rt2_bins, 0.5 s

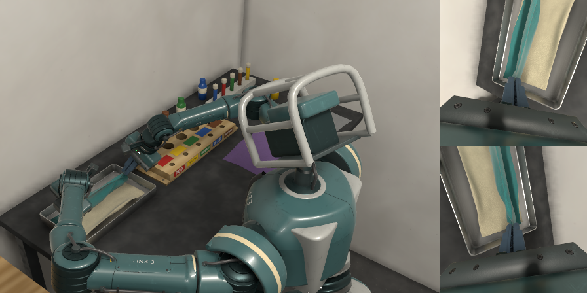R 609 -48 80, 50 20 -84, 86 -1 51, 2. L 619 176 82, 50 -21 -84, -86 2 -51, 2. Base. Camera -256 798 1031, 43 -69 -58, -83 -55 4

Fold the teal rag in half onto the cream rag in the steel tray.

0 109 129 107 128 151 126 255 108 129 107 128 149 128 255 128 128 128
